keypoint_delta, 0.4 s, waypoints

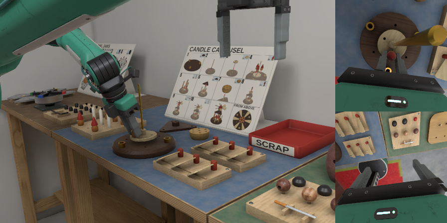R 144 59 638, 0 100 0, 62 0 -78, 110. L -115 303 991, 30 92 23, 63 -1 -78, 21. Base. Camera 362, -1 24 97, 100 6 0

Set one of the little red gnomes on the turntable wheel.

R500500501499500499499499499 L502501500484502516510502484 B500500500
